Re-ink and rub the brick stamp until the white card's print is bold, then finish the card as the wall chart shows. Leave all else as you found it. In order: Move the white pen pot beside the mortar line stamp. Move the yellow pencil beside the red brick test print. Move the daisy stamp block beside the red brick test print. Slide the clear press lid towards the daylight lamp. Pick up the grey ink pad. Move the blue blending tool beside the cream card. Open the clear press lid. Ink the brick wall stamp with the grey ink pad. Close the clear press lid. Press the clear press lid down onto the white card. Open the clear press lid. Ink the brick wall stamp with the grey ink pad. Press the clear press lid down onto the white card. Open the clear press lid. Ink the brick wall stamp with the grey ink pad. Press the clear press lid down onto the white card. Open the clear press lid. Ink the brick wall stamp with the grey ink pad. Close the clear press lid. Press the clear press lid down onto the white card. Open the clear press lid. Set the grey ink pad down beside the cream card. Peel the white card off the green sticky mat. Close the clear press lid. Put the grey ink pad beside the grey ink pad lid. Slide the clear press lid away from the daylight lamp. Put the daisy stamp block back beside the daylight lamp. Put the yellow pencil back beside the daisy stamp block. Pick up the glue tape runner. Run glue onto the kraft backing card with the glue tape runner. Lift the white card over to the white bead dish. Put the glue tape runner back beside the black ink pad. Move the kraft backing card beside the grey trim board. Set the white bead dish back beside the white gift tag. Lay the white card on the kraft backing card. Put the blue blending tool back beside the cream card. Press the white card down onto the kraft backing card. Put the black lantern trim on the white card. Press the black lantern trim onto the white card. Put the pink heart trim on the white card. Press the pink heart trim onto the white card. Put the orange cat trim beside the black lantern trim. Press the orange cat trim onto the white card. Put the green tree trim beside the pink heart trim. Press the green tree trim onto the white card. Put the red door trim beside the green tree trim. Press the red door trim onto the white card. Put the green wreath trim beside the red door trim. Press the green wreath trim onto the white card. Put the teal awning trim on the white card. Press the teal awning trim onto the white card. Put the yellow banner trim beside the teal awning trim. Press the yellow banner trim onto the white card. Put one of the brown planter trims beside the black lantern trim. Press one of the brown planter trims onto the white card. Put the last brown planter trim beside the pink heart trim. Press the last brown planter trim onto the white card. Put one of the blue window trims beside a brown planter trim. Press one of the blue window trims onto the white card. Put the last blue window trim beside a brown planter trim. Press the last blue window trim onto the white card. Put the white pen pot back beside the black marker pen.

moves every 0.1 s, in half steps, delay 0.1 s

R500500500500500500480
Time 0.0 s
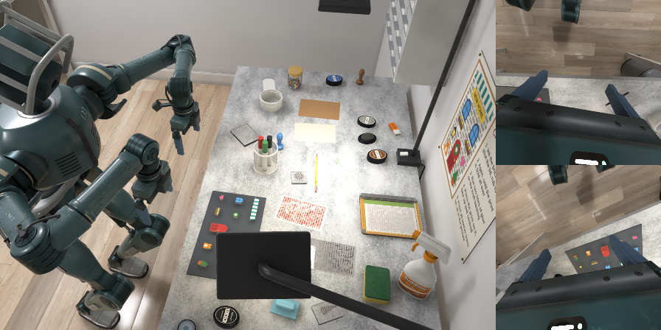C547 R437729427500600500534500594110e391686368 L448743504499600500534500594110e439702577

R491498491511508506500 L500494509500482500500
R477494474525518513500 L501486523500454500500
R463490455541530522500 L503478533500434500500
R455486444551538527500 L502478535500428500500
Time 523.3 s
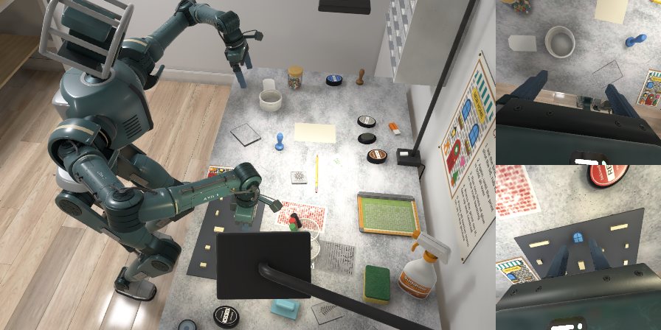C547 R497756428500600501482501402040e429692396 L495730573526596495483500401110e441697635

R499548502
R499542502499500502500
R499536502e507508504
R498528499
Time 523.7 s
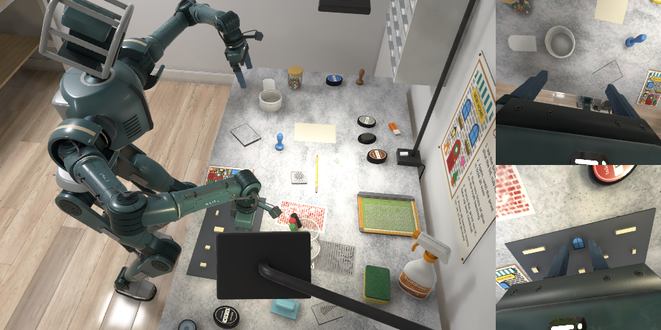C547 R497765429500600500481500402037e430696396 L495730573526596495483500401110e441697635

R500516500
hold
hold
R500500500500500500482
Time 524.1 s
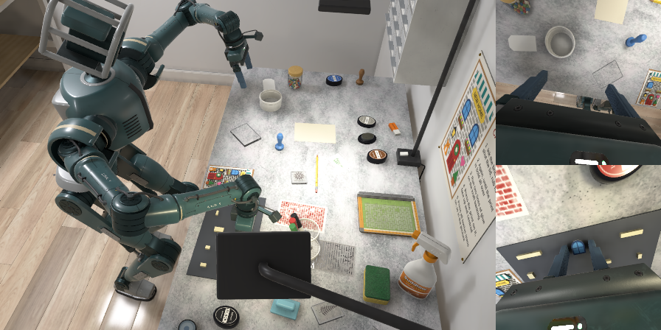C547 R497768429500600500481500402037e431696396 L496730573526596495483500401110e441697635

hold
hold
hold
hold
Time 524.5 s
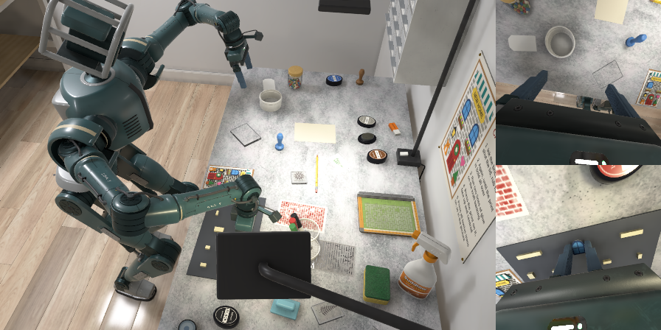C547 R497768429500600500481500402023e431696396 L495730573526596495483500401110e441697635

hold
R500500500500500500495
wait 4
R500472500
R500446504
R494438528
R486454556500498500500e505472512
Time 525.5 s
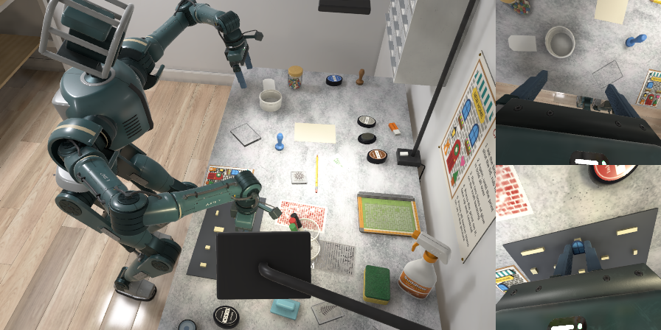C547 R496761429500600500481500402023e430693396 L495730573526596495483500401110e441697635

R481476583e517476520
R478496597500498500500e526486527
R476506605500498500500e534492534
R476510605500496500500e535494537
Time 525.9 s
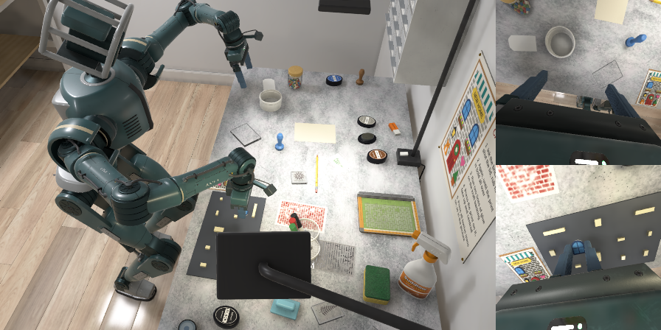C547 R492757447500600499483499402023e435689402 L495730573526596495483500401110e441697635

R476508605e541492547
R477508603502498501500e540494548
R479506600502498501500e538492552
R481508587
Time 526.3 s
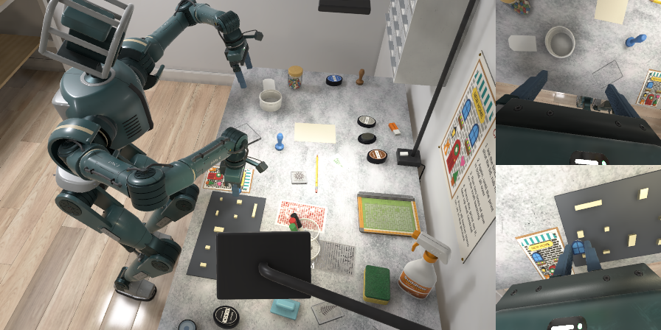C547 R487759469500600499485499401023e443688412 L496729573526596495483500401110e441697635

R484506569500498500500
R489504546
R494502524
R498500508
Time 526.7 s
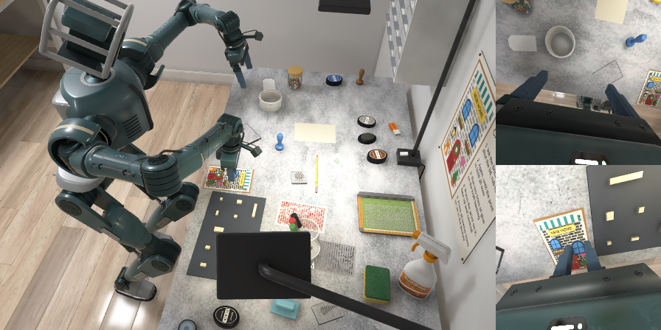C547 R483760482500600499486499401023e447688419 L495730573526596495483500401110e441697635

hold
hold
hold
R500520500500498500500
R500540500
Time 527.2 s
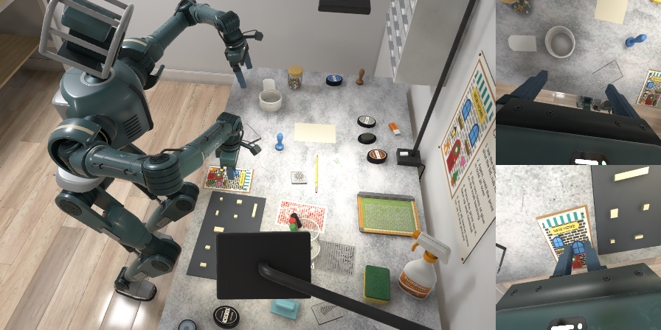C547 R483760483500600500486500401023e448688419 L495730573526596495483500401110e441697635

R500546500
R501536498501500498500
R500530500
R500524500500500500510e504508505
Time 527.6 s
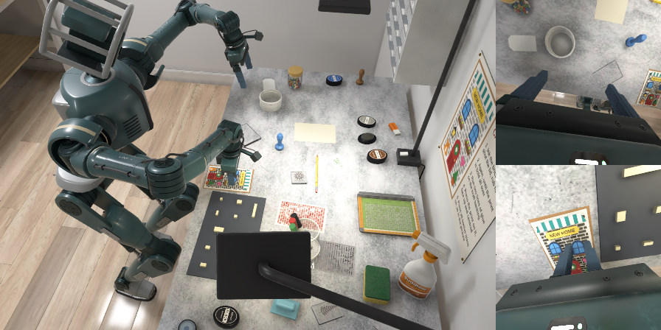C547 R484769483500600500487500401023e449693419 L495730573526596495483500401110e441697635

R500514500500500500509e503500506
hold
hold
hold
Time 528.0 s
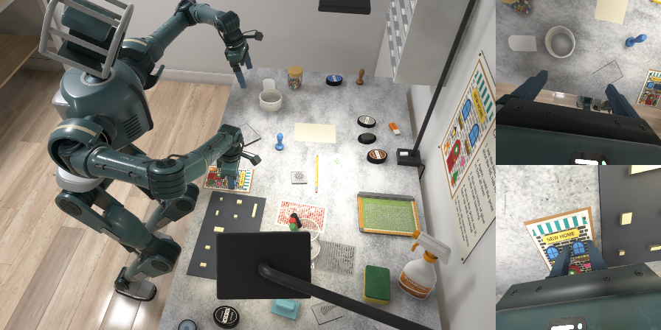C547 R484771483500600500487500401032e449693419 L495730573526596495483500401110e441697635

hold
R500494500
R500488500
R500486500
R500488500
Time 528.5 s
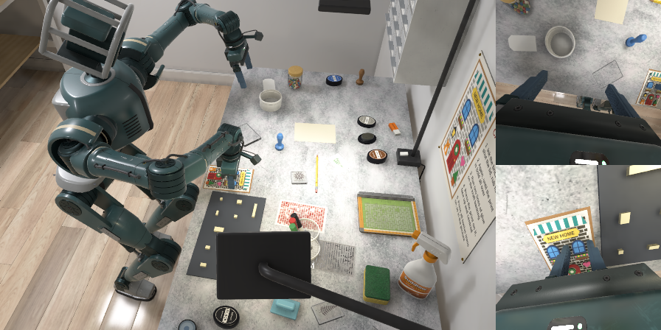C547 R484770483500600500487500401032e449692419 L495730573526596495483500401110e441697635

R500492500
hold
hold
R500500500500500500468
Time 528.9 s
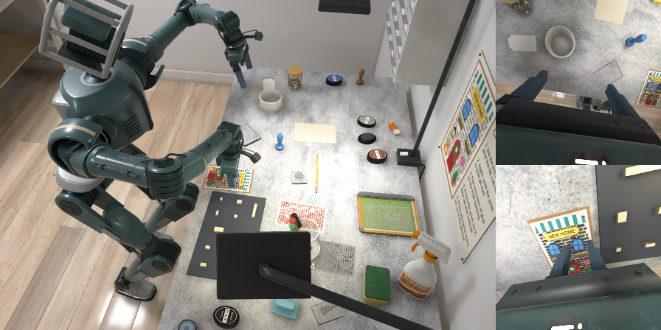C547 R483768483500600500487500401032e449692419 L495730573526596495483500401110e441697635

hold
hold
hold
hold
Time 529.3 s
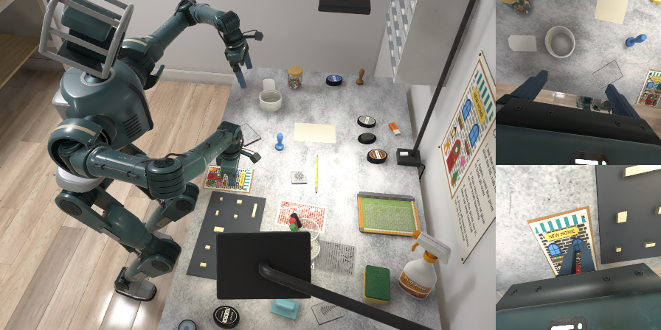C547 R483768483500600500487500401001e448692419 L495730573526596495483500401110e441697635

hold
hold
R500506500
R500514500
R500518500
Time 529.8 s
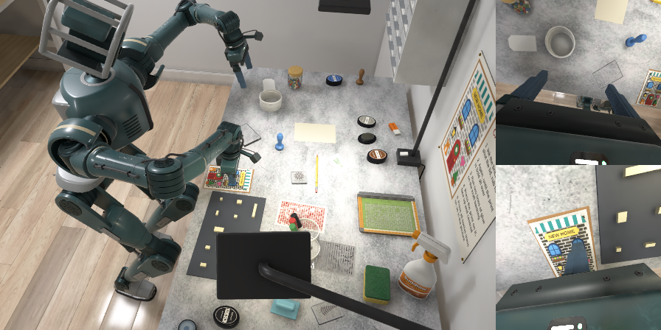C547 R483769483500600500487500401000e449692419 L495730573526596495483500401110e441697635

R500516500
R500512500
hold
hold
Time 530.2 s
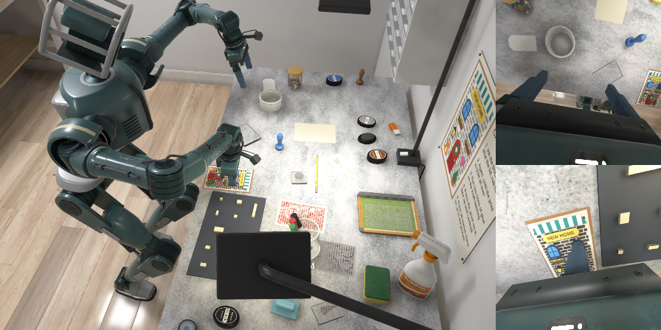C547 R483770483501600500487500401000e449693419 L495730573526596495483500401110e441697635

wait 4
R500484500
R500456500
R504426497e488464496
R508416489500500500540e483456493
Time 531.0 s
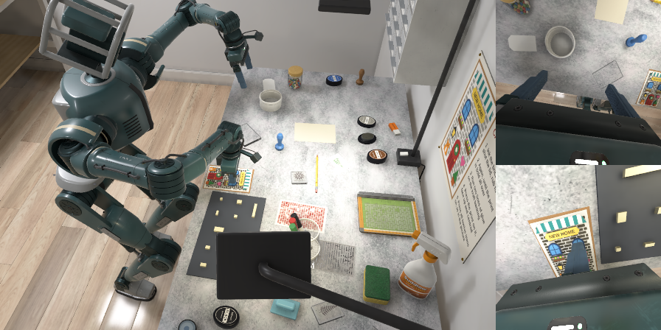C547 R484764482500600500487500401000e448689418 L496730573526597495483500401110e441697635

R523418469498502495540
R537426452498504490540
R547434437499504486540
R555442427499504486540
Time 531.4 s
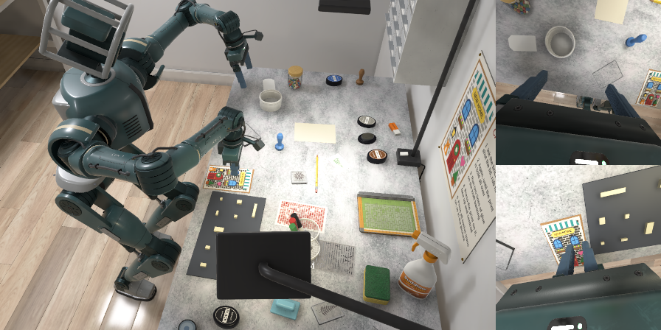C547 R489748475505600500485500401025e442683413 L495729573526596495483500401110e441697635

R558446420499506486540e472484472
R560450421499506486540e475484478
R561456419497506485540
R563464420497504485540
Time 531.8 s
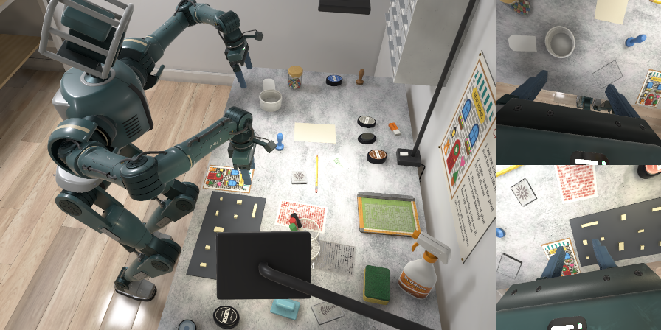C547 R502736459516599498481501402061e437680408 L495729573526596495483500401110e441697635

R566470417499504486540
R567478416498504487535
R570488415498506487500e503508499
R569494417498504487500e507508504
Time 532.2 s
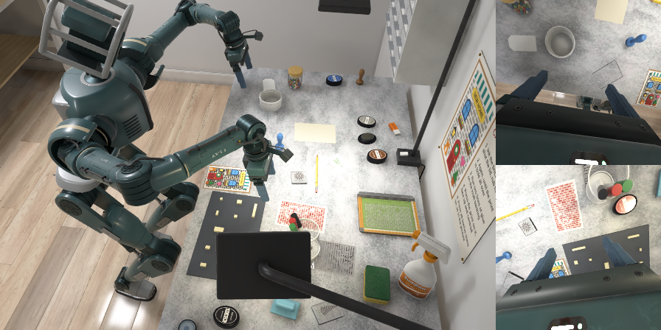C547 R516731441525597496478502402097e436682406 L495730573526596495483500401110e441697635

R567496420499504488500
R562498426498504490500
R548500444498504492500
R535498464499502493500
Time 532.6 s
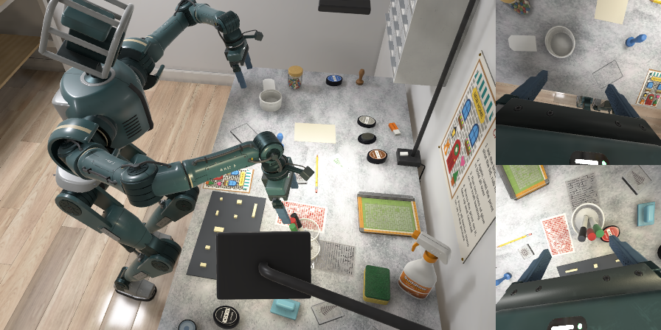C547 R529730425532595495475503403110e440685409 L496730573526596495483500401110e441697635

R518498483
R506500494
R500500500498500499500
R500500500
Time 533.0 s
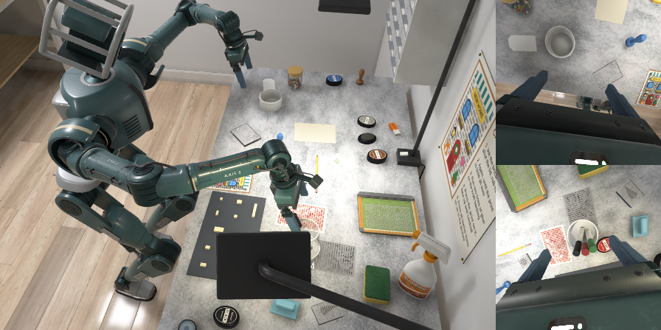C547 R533730422534594495475504403110e440686409 L495730573526596495483500401110e441697635

hold
hold
R506520497502504501500
R513542493503508499500
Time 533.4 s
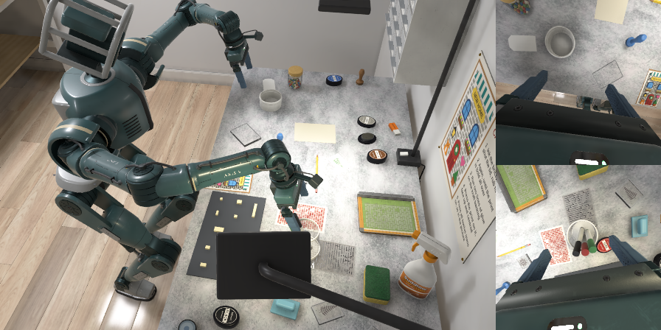C547 R533731421534594494474504403110e441686410 L495729573526596495483500401110e441697635

R517556489503512499500
R515554490503512499500e512520507
R513546493
R509540496
